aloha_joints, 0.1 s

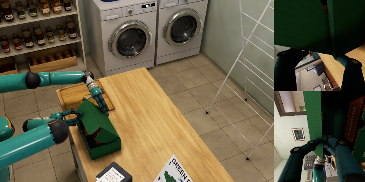R joints 104 18 -107 115 9 -112 -52, 490 38 1018, 100 0 -8, -8 1 -100, 0, tips 0 -6 144, 12 9 148, -12 10 147. L joints 68 36 -42 44 129 -69 -102, 632 82 946, 11 -93 -36, 24 38 -89, 58, tips 0 39 145, 12 -37 147, -12 -37 147. Torso joints 478. Base. Camera 334 -995 2044, 31 69 -65, 91 -40 0
[1.183, 0.623, -0.733, 0.765, 2.254, -1.198, -1.782, 0.46, 0.000, 0.039, 0.145, 0.012, -0.037, 0.147, -0.012, -0.037, 0.147, 1.807, 0.318, -1.860, 1.999, 0.159, -1.955, -0.915, 0.00, 0.000, -0.006, 0.144, 0.012, 0.009, 0.148, -0.012, 0.010, 0.147, 0.478, 0.000, 0.000, 0.000]

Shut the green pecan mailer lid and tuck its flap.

[1.165, 0.632, -0.725, 0.801, 2.250, -1.177, -1.794, 0.45, 0.000, 0.037, 0.145, 0.012, -0.036, 0.147, -0.012, -0.036, 0.147, 1.793, 0.316, -1.854, 1.976, 0.180, -1.927, -0.925, 0.01, 0.000, -0.009, 0.145, 0.012, 0.009, 0.147, -0.012, 0.009, 0.146, 0.478, 0.000, 0.000, 0.000]
